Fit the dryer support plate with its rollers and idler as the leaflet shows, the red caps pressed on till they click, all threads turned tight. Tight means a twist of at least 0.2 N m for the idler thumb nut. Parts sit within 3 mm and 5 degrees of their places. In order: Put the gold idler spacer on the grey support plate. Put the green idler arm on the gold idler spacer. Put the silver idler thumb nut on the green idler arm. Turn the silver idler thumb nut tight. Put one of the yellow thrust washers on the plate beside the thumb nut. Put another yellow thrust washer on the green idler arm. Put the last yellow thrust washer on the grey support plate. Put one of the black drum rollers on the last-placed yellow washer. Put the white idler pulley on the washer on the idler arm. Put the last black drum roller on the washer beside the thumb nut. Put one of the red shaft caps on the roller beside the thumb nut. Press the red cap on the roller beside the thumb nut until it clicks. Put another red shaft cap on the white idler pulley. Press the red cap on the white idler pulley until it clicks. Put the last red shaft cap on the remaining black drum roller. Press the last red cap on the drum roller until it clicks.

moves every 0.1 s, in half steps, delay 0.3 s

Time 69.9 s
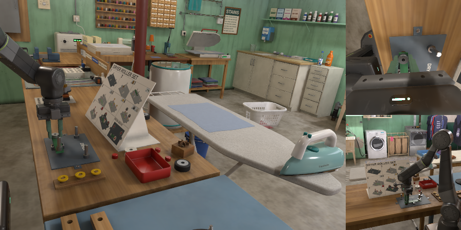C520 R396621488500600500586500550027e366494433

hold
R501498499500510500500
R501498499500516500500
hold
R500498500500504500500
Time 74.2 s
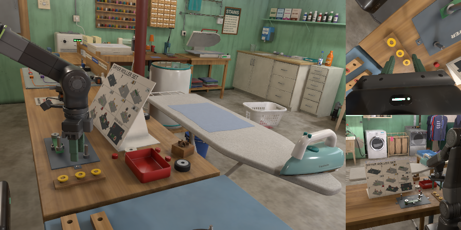C520 R438610431500600501493499600048e369492414

hold
R499500499
hold
R500504500
R500522503
R500540503
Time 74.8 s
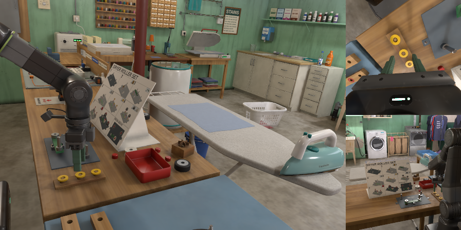C520 R439614430500600500490500599048e373492415

R501542501
R500534500
R499518499
hold
hold
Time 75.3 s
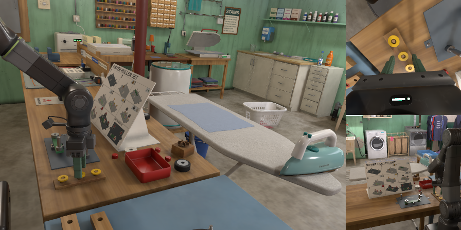C520 R439622430500600500490500599048e380494419

R500500500500500500460
R500500500500500500460
R500500500500500500460
hold
R497500500500500500471
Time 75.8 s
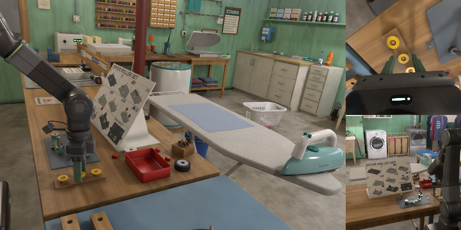C520 R439624430500600500490500599047e381494419

hold
hold
R500500500
hold
hold
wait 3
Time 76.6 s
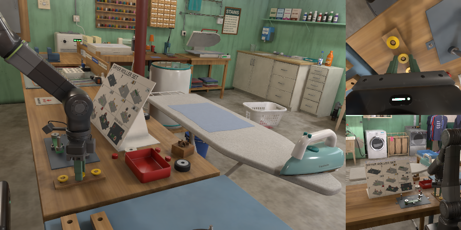C520 R439624430500600500490500599029e381494419

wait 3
R499480501
R497458505
R490438525
R482430546
R475434562
R473446572
R470468583
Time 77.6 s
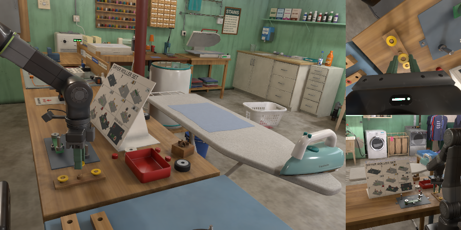C520 R437611435501600500490500599029e370492415

R466488592
R466496594
R466498594
R465496596
R465494596
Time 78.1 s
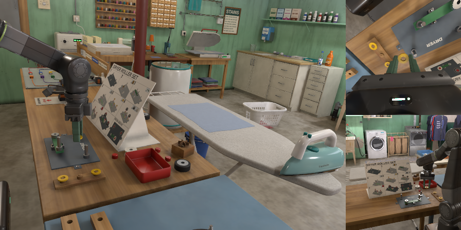C520 R428603458501600499490501599029e366492415

R465490593
R465486593
R468488590
R470494583
R473504569
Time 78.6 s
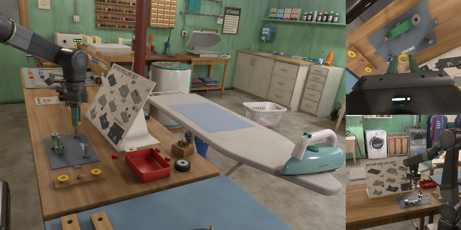C520 R418601484501600499490501599029e368493424

R478514554
R490520533
R495520515
R498512504
hold
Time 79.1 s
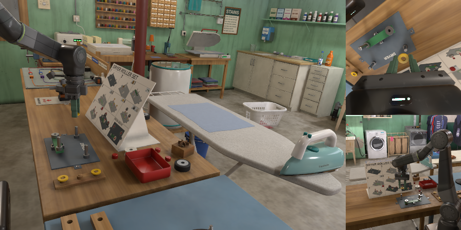C520 R412603502500600499490501599029e370495435

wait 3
R500498497
hold
R500498497
R500498497
hold
hold
R500518497
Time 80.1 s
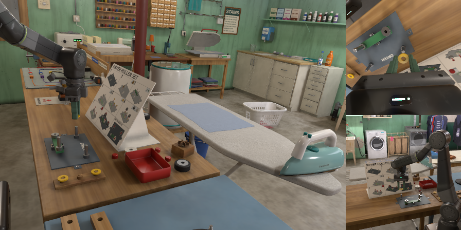C520 R412604502500600500490500599029e371495436

R500536497
R499544499
R499542499
R500534497
R500528497
R500532500
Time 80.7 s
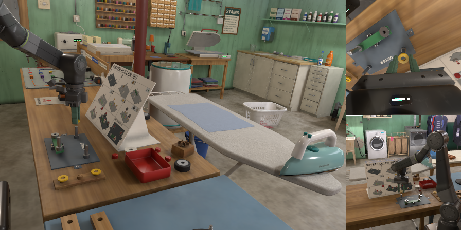C520 R412612502500600500490500599029e372497441

R499540499
R500536497
R500526497
R499514499
hold
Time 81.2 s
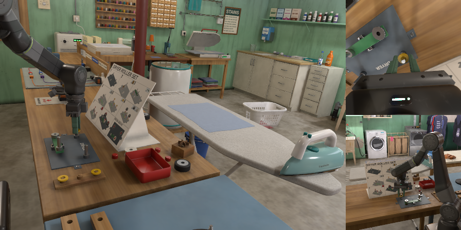C520 R412622502500600500490500599029e375499447

hold
R501498499500500500512
hold
hold
hold
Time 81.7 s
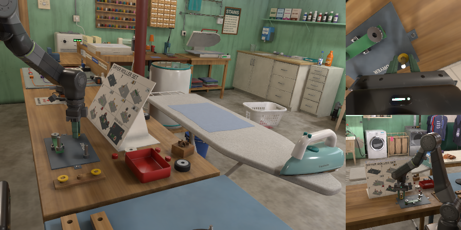C520 R412624502500600500490500599029e375500449

hold
hold
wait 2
R499480499
R499456499
R500430497
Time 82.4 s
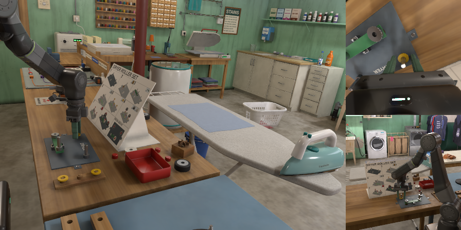C520 R412624502500600500490500599041e375500449

R502414493
R511416477
R522430456500500500507
R536458433
R546486416
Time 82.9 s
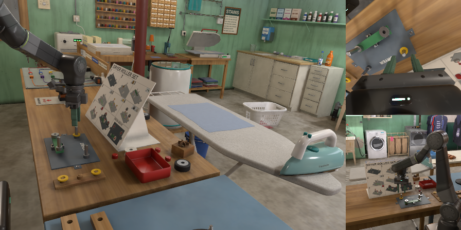C520 R413606500500600500490500599041e371495436

R549502411
R549508414
R549512414
R549512411
R549508411
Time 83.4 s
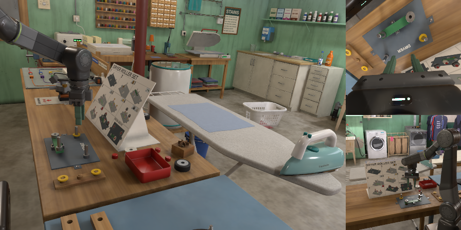C520 R425601479500600500490500599041e370493424

R549506411
R549504411
R548504412
R544514418
R541526426
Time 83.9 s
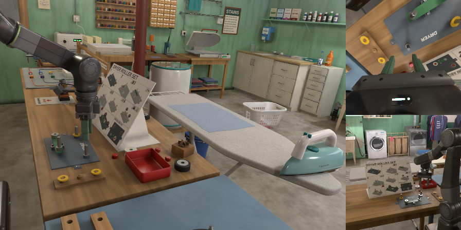C520 R439603454500600501490499599048e371492418

R532536442
R522540459
R514534477
R506526489
R500514497
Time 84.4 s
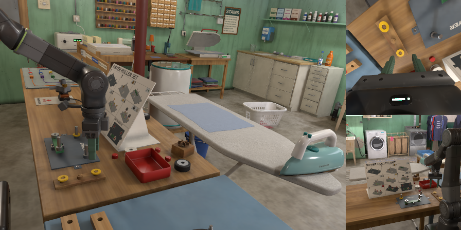C520 R448611437500600500490500599048e379494419

hold
hold
hold
hold
hold
R499500501
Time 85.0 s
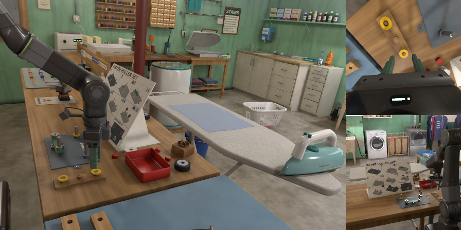C520 R449614435500600500490500599048e382494420

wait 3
R500520500
R501540501
R501542501
R500534500
R499518499
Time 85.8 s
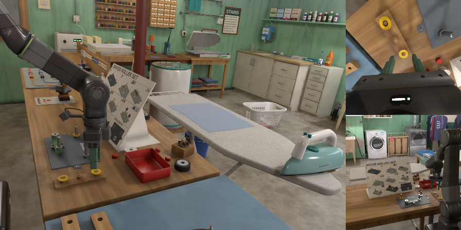C520 R449618436500600500490500599048e385495422

hold
hold
R500500500500500500460
R500500500500500500460
R500498500500500500460
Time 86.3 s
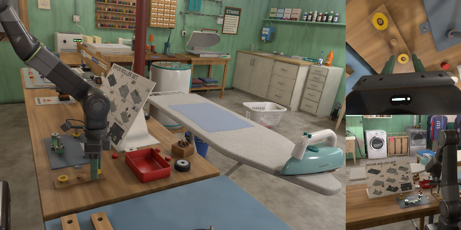C520 R450624436500600500490500599048e389496423

R497498500
hold
R500500500500500500470
R500500500
hold
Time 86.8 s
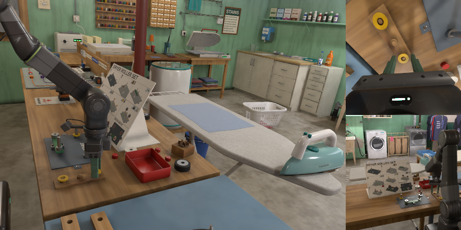C520 R450624436500600500490500599029e389496424

hold
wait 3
R497478500
R491452505
R470434521
R448428535
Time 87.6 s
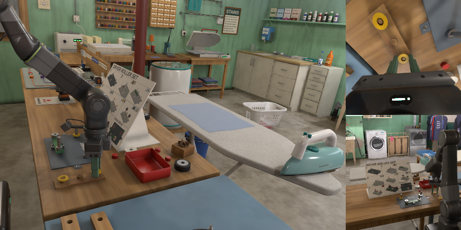C520 R450622436500600500490500599029e387496423

R435432544
R428444551
R420458558
R417468560
R417470560
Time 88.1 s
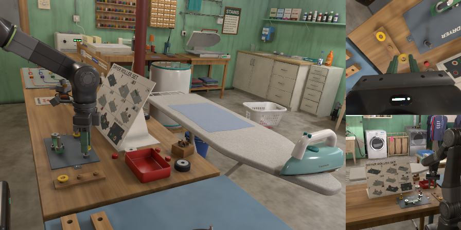C520 R436604446501600500490501599029e367492414

R420472558
R430482551
R444496542
R464510529
R481518514
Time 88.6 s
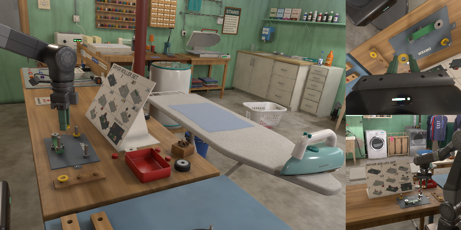C520 R414596461501600499490501599029e358492405

hold
R499504501
hold
hold
R501518499
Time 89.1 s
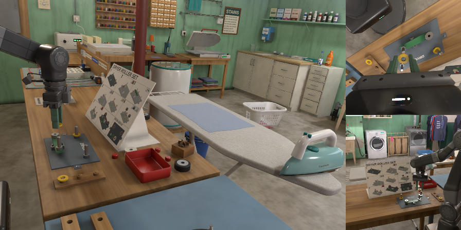C520 R409599465500600500490500599029e358492405

R501538499
R503546500
R501542499
R500534500
R500528500
R500534500
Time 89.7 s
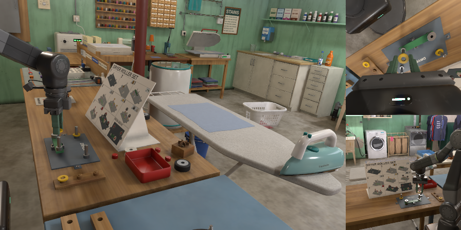C520 R409607465500600500490500599029e362492411

R500540500
R499536499
R500526500
R501514499
hold
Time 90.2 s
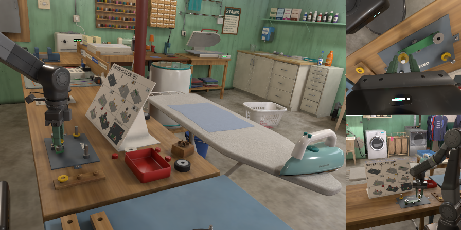C520 R409617466500600500490500599029e366492419

hold
hold
R499500499500500500512
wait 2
R500500500
hold
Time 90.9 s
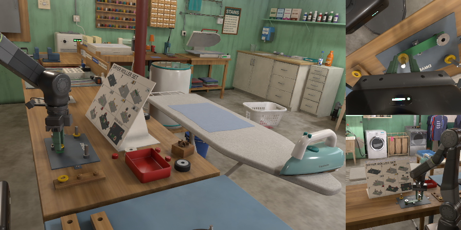C520 R409619465500600500490500599029e367492420

hold
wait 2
R500480500
R501458499
R502434496
R503422489500500500507
